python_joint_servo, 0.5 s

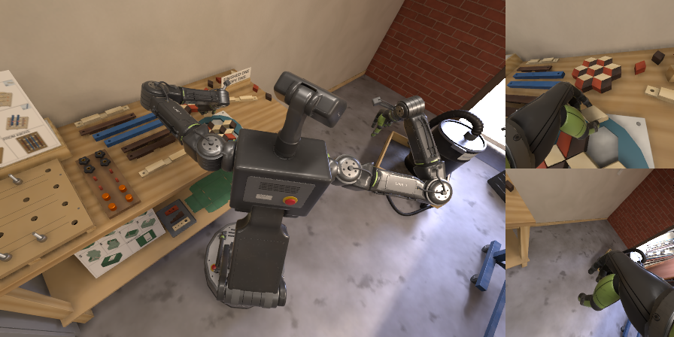R joints 119 99 -80 126 85 -96 40, 331 -433 279, 0 1 -100, 96 -27 0, 29, tips 15 16 124, 15 77 126, 7 43 74, -10 40 66, -22 39 59. L joints 99 53 -114 110 48 -87 147, 529 317 79, 37 -9 -92, -26 -97 -1, 17, tips 15 -25 124, 15 -69 125, 6 -45 63, -10 -43 56, -22 -42 51. Torso joints 420. Base. Camera -446 132 889, 61 -7 -79, 6 -99 14
right.servo_j([2.077, 1.722, -1.393, 2.195, 1.477, -1.680, 0.693])
right.gripper.move(0.029)
right.move_thumb(0.015, 0.016, 0.124)
right.move_index(0.015, 0.077, 0.126)
right.move_middle(0.007, 0.043, 0.074)
right.move_ring(-0.010, 0.040, 0.066)
right.move_little(-0.022, 0.039, 0.059)
left.servo_j([1.729, 0.918, -1.993, 1.927, 0.840, -1.515, 2.570])
left.gripper.move(0.017)
left.move_thumb(0.015, -0.025, 0.124)
left.move_index(0.015, -0.069, 0.125)
left.move_middle(0.006, -0.045, 0.063)
left.move_ring(-0.010, -0.043, 0.056)
left.move_little(-0.022, -0.042, 0.051)
torso.move(0.420)
base.move(0.000, 0.000, 0.000)

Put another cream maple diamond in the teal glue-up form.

right.servo_j([2.078, 1.721, -1.392, 2.194, 1.479, -1.681, 0.693])
right.move_thumb(0.015, 0.017, 0.124)
right.move_ring(-0.010, 0.040, 0.065)
right.move_little(-0.021, 0.039, 0.059)
left.servo_j([1.707, 0.836, -1.977, 1.940, 0.868, -1.573, 2.656])
left.gripper.move(0.002)
left.move_thumb(0.016, -0.036, 0.121)
left.move_index(0.016, -0.058, 0.122)
left.move_little(-0.021, -0.041, 0.051)
